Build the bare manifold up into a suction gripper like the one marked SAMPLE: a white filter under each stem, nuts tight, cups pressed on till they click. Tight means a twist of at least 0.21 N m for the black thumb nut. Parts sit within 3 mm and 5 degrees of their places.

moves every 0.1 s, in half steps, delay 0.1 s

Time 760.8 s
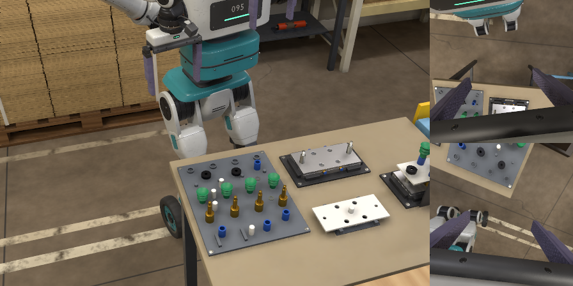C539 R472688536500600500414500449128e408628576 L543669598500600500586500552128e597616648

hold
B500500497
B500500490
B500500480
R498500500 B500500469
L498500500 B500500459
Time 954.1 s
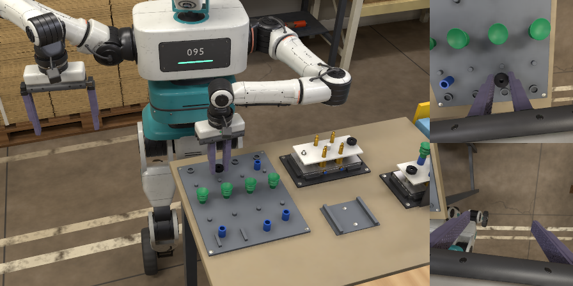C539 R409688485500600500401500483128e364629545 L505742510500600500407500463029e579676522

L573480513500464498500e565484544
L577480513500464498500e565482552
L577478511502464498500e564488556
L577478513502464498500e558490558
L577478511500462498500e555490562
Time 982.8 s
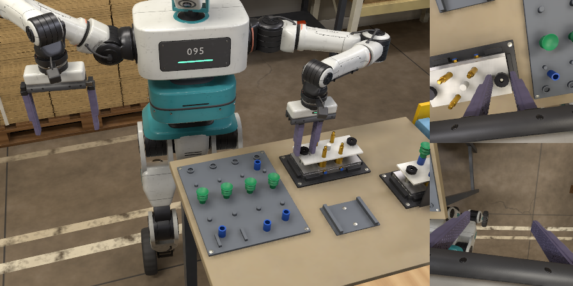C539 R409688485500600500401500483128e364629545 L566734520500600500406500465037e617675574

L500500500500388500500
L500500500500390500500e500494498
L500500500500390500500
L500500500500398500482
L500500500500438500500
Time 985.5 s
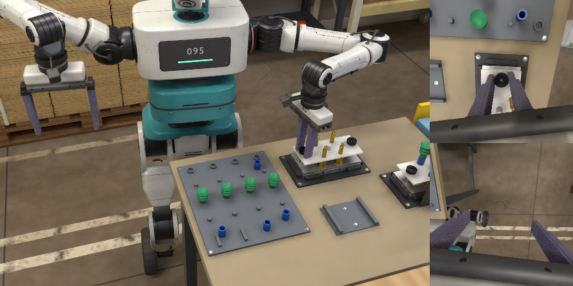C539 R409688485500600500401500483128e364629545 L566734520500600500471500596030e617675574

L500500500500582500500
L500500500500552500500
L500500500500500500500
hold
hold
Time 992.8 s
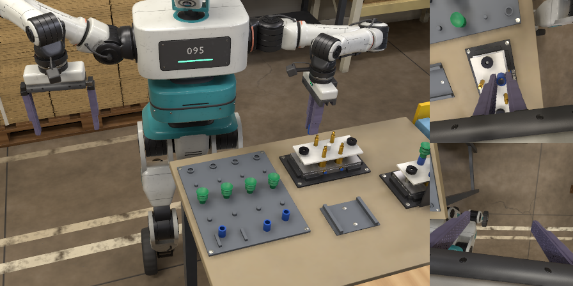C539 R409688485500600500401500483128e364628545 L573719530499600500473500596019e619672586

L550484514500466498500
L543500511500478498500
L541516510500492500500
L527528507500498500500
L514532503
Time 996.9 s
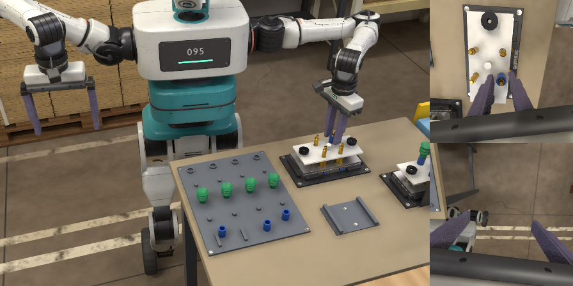C539 R409688485500600500401500483128e364629545 L589732534500600500452500588031e617673603

L500482500
L500468500
L500456500
L492452488
L477458463
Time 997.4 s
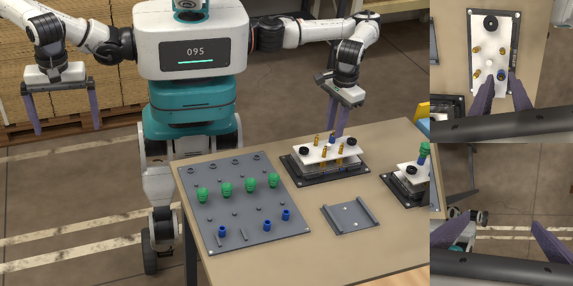C539 R409688485500600500401500483128e364629545 L588723533500600499452500587031e618673600

L463474440502498500500
L452500423502496500500
L447520416500496500500
L446528414498496500500
L446528414498496500500e478508404
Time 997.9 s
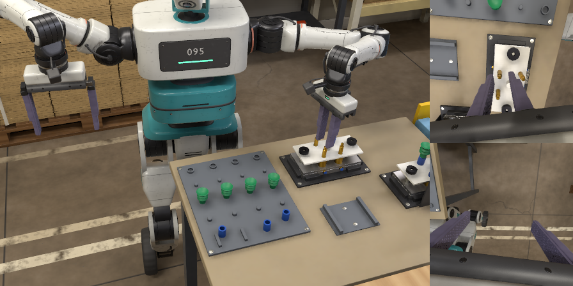C539 R409688485500600500401500483128e364629545 L577722515500600501449499586031e618674578

L448528414498496500500e470506406
L448526414498496500500e465508411
L446528414498496500500e460506415
Re500506500 L448528414498496500500e453508419
L448526414
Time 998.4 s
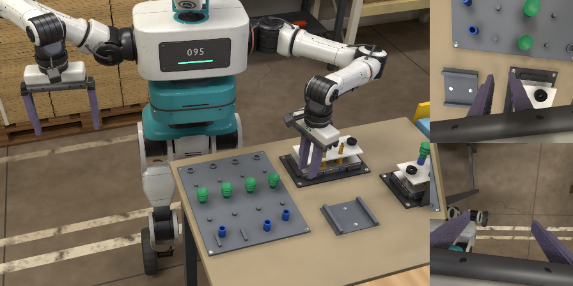C539 R409688485500600500401500483128e364629545 L562730492500600501446499584031e609676552

L448528414498496502500
L453530421498496500500
L460528433498496500500
L473524452
L487518473
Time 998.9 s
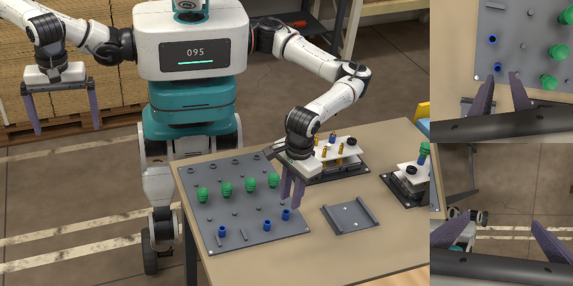C539 R409688485500600500401500483128e364629545 L550737472500600502443499582031e594679532

L496510489
hold
hold
hold
hold
L500512500
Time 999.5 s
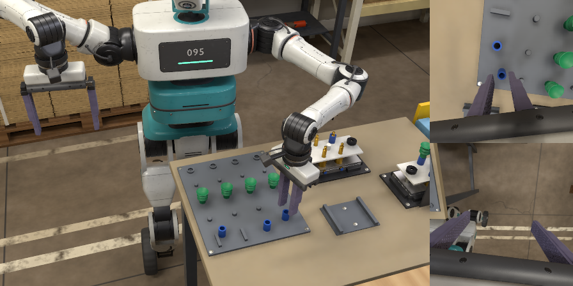C539 R409688485500600500401500483128e364629545 L548739469500600501443500582031e591680530

L498524500
L498530500
L498528500
L500522500498500500500
L500514500
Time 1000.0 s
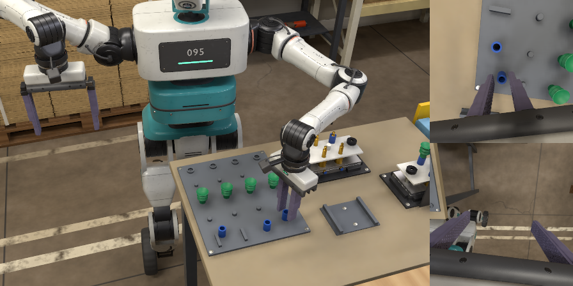C539 R409688485500600500401500483128e364629545 L548745469500600501443500582031e591683531

hold
hold
L500500500500500500469
hold
hold
hold
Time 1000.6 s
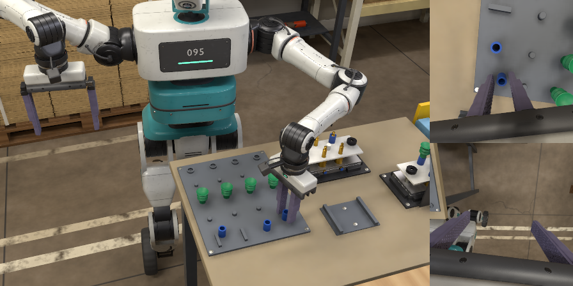C539 R409688485500600500401500483128e364629545 L548747469500600500443500582029e591683531

hold
hold
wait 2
L508490510500502500500
L518480522500504500500
L535470540500508500500
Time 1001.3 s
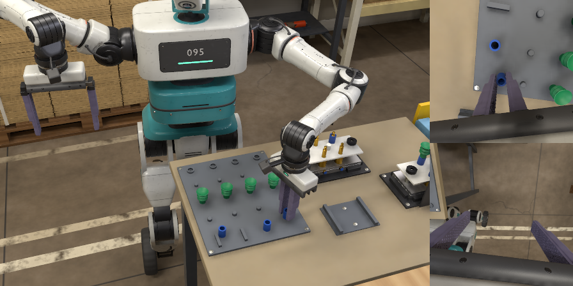C539 R409688485500600500401500483128e364629545 L549745471500600500444501583019e592683531

L552464557502512500500
L562460569502512500500
L564458576502512500500
L564456576502514500500
L564456576502514500500
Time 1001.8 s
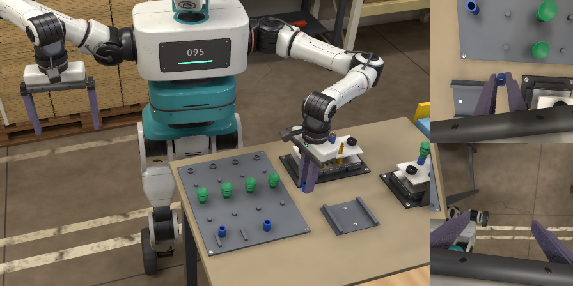C539 R409688485500600500401500483128e364629545 L564735488500600499453501588019e606679547

L566456576502514500500
L566456576502514500500
L566456576502514498500
L565458574502514498500
L561466571502514500500
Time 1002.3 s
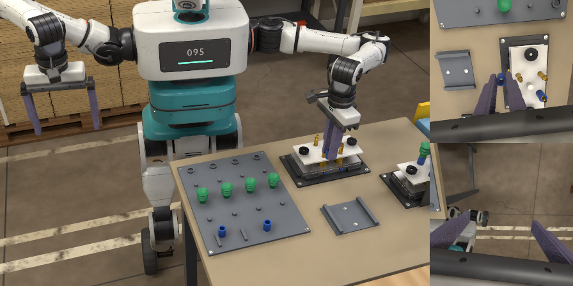C539 R409688485500600500401500483128e364629545 L583722510500600499466501594019e617675575

L556476566502514500500
L540498547
L522518525
L511518508
hold
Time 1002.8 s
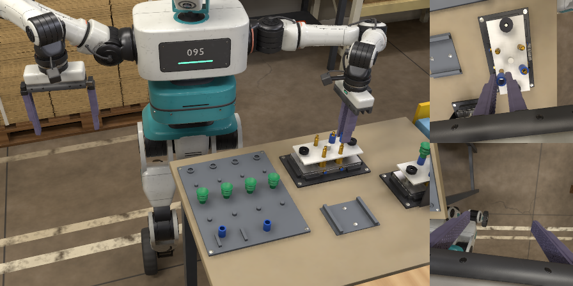C539 R409688485500600500401500483128e364629545 L593721521500600500472500596019e619674588

hold
hold
L498502500500502500500
L498506500
L500510500
L500510500
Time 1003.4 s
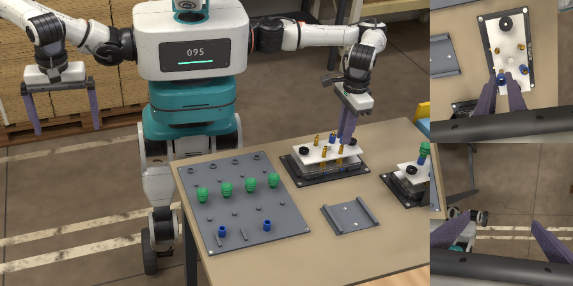C539 R409688485500600500401500483128e364629545 L592722521500600500473500596019e619674589

L500510500
L500510500
L500510500
L502510500
L502510500
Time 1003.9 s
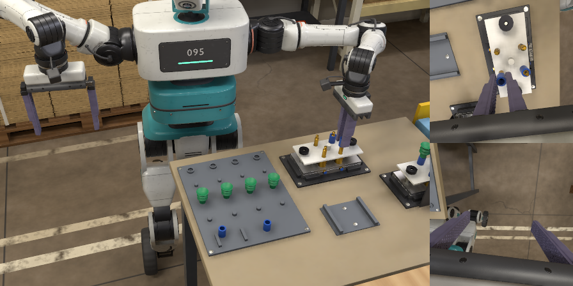C539 R409688485500600500401500483128e364629545 L592725521500600500473500596019e619675589

L500510500
L498510500
L500510500
L500510500
L500510500
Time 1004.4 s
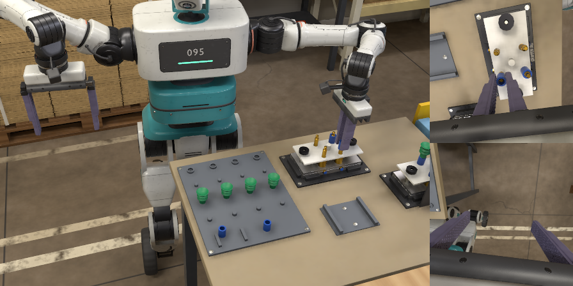C539 R409688485500600500401500483128e364629545 L593728521500600500473500596019e619675590

L500510500
L500510500
L500510500
L500510500
L500510500
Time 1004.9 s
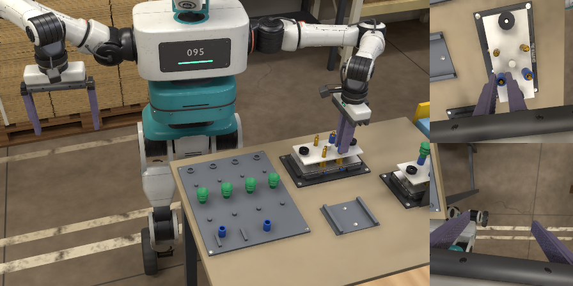C539 R409688485500600500401500483128e364629545 L593731521500600500473500596019e619675591

L500510500
L500508500
hold
hold
L500502500500500500512
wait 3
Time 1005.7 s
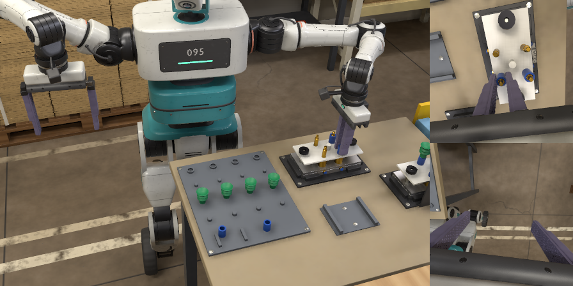C539 R409688485500600500401500483128e364629545 L593732521500600500473500596019e619675591

hold
hold
L500492500
L500476500
L498460500
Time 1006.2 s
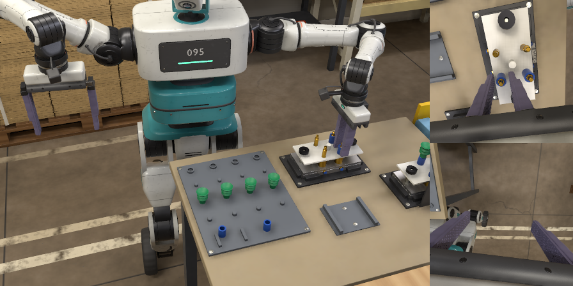C539 R409688485500600500401500483128e364629545 L593732521500600500473500596031e619675591

L498448498
L485450483502498500500e497490465
L461464460502494500500e493492433
L441488437500490500500e487496410
L429510427500488500500e483502403
